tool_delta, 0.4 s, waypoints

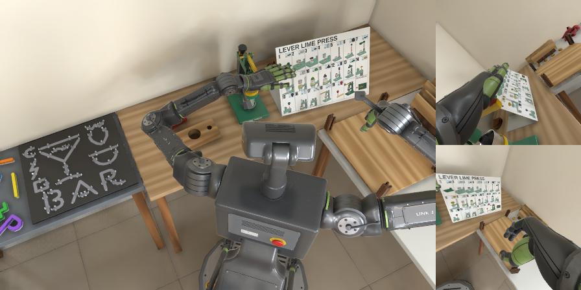R 440 947 708, -20 97 16, 61 -1 79, 30, tips 15 24 124, 24 70 125, 7 69 125, -10 41 66, -22 39 60. L 182 1075 962, 45 86 23, -80 50 -34, 29, tips 55 -104 74, 27 -143 97, 4 -153 102, -18 -145 98, -40 -123 85. Base. Camera 1309, -2 83 56, 100 3 0

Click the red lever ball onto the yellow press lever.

R501501501500500500499t500499500i500500500m500500500r500500500l500500500 L499510521501503498501t501502501i500500500m500500500r500500501l501500500 B500500500
